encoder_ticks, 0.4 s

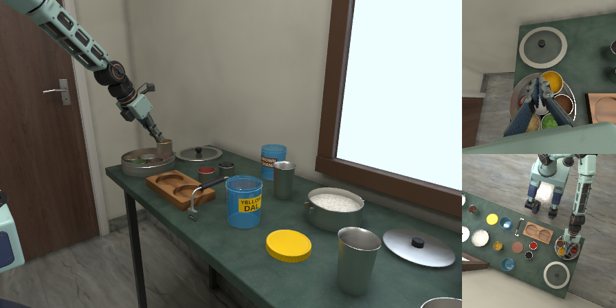R joints -62 39 -33 103 15 12 17, 584 326 113, 57 10 -82, 17 -99 0, 3. Torso joints 324. Camera 76 -593 375, 66 69 -31, 72 -69 0
1342,2492,1671,3219,2217,2182,2245,3,324

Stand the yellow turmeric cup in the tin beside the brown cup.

1348,2498,1677,3220,2219,2174,2244,0,324
